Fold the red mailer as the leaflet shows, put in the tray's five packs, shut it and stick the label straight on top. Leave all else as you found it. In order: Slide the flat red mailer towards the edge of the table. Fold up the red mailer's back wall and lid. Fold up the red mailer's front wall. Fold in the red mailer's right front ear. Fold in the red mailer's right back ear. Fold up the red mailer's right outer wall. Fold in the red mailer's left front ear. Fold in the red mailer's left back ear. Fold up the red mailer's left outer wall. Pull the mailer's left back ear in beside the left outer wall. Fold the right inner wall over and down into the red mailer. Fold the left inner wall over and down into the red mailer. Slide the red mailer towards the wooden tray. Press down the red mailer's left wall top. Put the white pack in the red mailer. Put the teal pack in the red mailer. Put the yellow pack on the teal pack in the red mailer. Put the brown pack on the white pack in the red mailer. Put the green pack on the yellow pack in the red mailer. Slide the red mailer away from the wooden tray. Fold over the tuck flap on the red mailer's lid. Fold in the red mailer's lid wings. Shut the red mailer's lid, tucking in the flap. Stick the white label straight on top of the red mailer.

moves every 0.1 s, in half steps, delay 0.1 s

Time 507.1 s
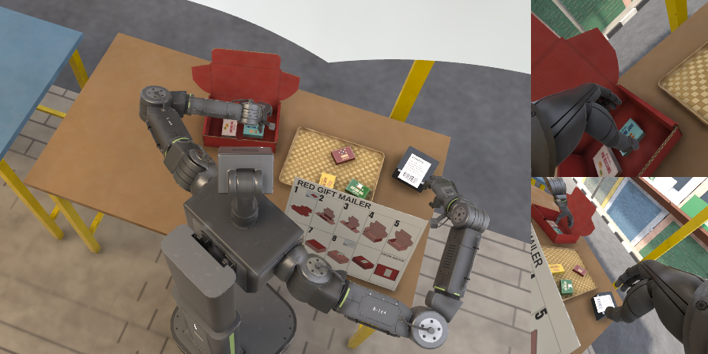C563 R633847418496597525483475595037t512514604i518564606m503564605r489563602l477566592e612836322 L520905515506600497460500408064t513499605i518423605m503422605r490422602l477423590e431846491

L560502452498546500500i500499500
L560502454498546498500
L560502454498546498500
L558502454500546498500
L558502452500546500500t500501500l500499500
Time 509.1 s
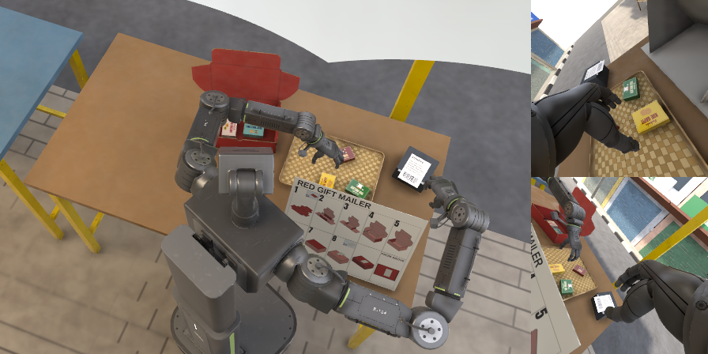C563 R633847418496597525483475595037t512514604i518564606m503564605r489563602l477566592e612836322 L572908475498600493402499520068t512501605i518421606m503420605r490420602l477420590e475857496

hold
L502498494
hold
hold
L494526490e502506496
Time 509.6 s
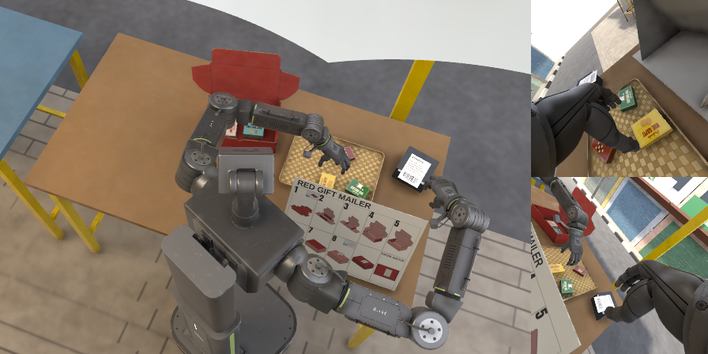C563 R633847418496597525483475595037t512514604i518564606m503564605r489563602l477566592e612836322 L576908472498600493405500530068t512501605i518421606m503420605r490420602l477419589e482858495

L490554480
L488574474
L486580474
L490582482
L494580490
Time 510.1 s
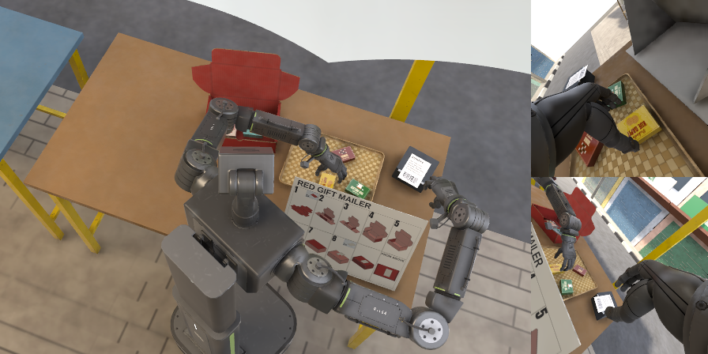C563 R634847418496597525483475595037t512514604i518564606m503564605r489563602l477566592e612836322 L574920468498600493405500530068t513501605i518421606m503420605r490420602l477419589e481862493

L496562498
L498538500t500498500i500502500m500503500r500503500
L498516500t500495500i500504500m500505500r500505500l500502501
Li500504500m500505500r500505500
L496500500t500496500i500504500m500504500r500504500l500503501
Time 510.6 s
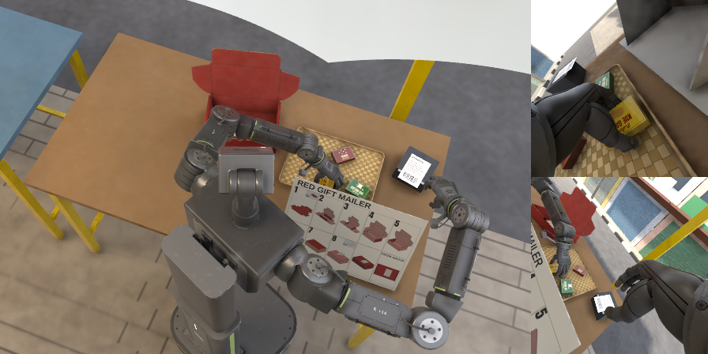C563 R634847418496597525483475595037t512514604i518564606m503564605r489563602l477566592e612836322 L574931467498600493405500530061t513498605i518424606m503424605r490424602l476420590e482867489

Li500501500m500501500l500505502
Lt500492500i500504500m500502500r500505500l500507501
L498500500t501484499i500508500m500505499r500505500l500507501
Lt501479497i500511499m500507499r500505500
Lt501481497i500511499m500507499l500503500
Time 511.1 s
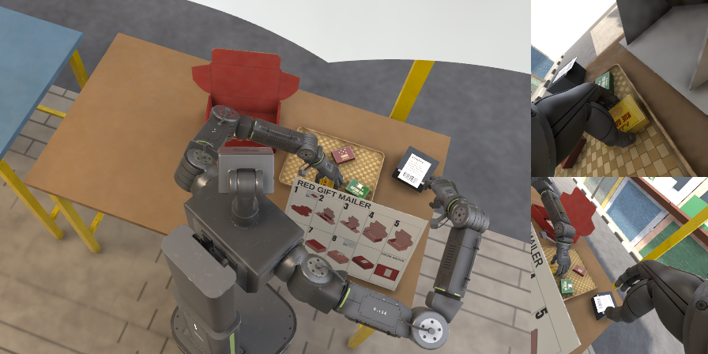C563 R634847418496597525483475595037t512514604i518564606m503564605r489563602l477566592e612836322 L574931467498600493405500530048t513490605i518429606m503428605r490429602l477429592e482868489

Lt501480497i500513499m500508500l500505500
Lr500504500l501501500
Lt500479496m500507499l501501500
Lt499479496
L496480500
L496448500
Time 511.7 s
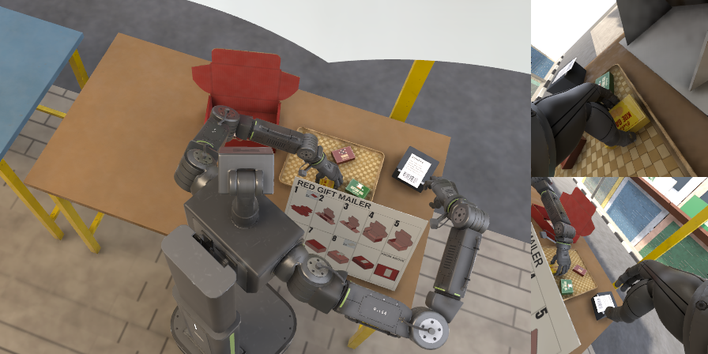C563 R634847418496597525483475595037t512514604i518564606m503564605r489563602l477566592e612836322 L574931467498600493405500530047t514490605i518430605m503430605r490430602l477431592e482868489

L498416500
L498402498e496458524
L498416498e500460522
L498448498
L498478500
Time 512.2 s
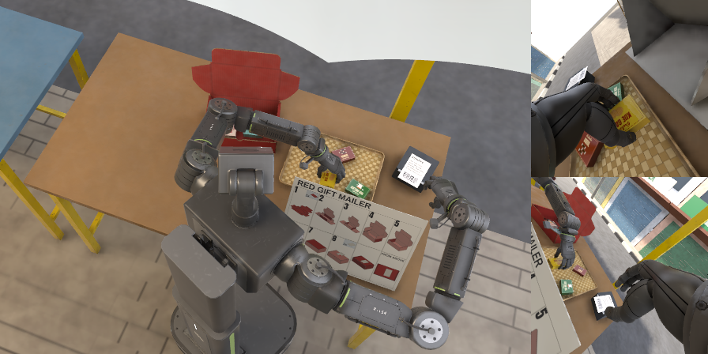C563 R633847418496597525483475595037t512514604i518564606m503564605r489563602l477566592e612836322 L574916467498600493404500530047t514490605i518430605m503430605r490430602l477431592e481861493

hold
hold
hold
L478494516500484500500t498479496l499501500
L460492532500468500500
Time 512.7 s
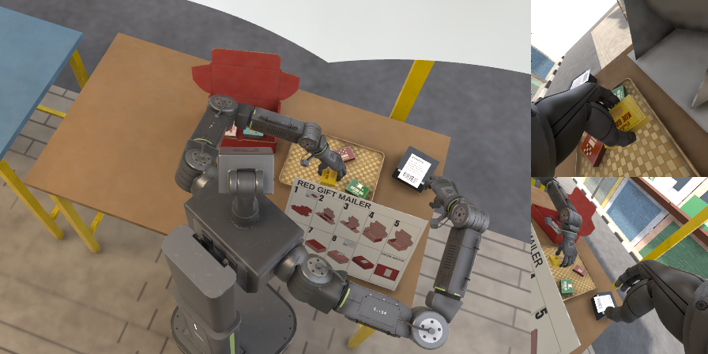C563 R634847418496597525483475595037t512514604i518564606m503564605r489563602l477566592e612836322 L574913467498600493404500530047t514490605i518430605m503430605r490430602l477431592e481860494

L444488546500458500500
L440488550500456500500
L440488552500454500500
L440490550500454500500
L442490550500454500500
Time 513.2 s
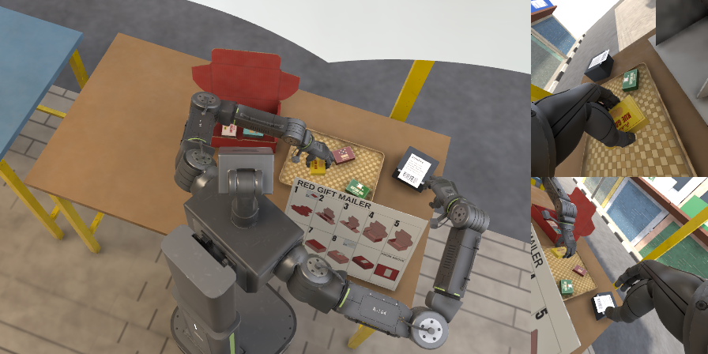C563 R633847418496597525483475595037t512514604i518564606m503564605r489563602l477566592e612836322 L563911477500600493400500499047t513490605i518431605m503430605r490430602l476431592e468859496

L440490548500456500500
L442488550500456500500
L440488548500456500500
L442488550500454500500
L442488548502454500500
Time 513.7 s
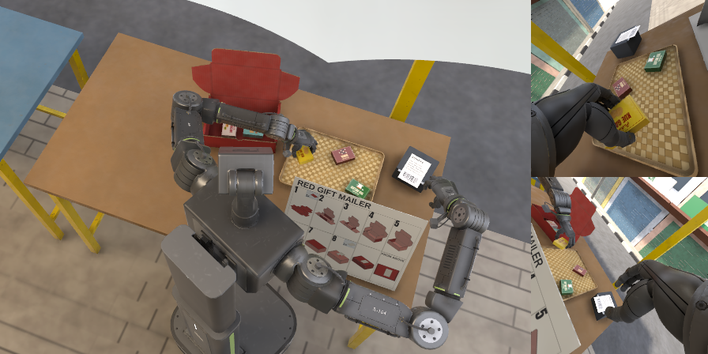C563 R633847418496597525483475595037t512514604i518564606m503564605r489563602l477566592e612836322 L550909488503600493406500466047t512490605i518431605m503430605r490430602l476431592e454857496

L442490548502454500500
L442488548500456500500
L440490550500456502500
L442488550500454502500
L440488550500454502500e466476496
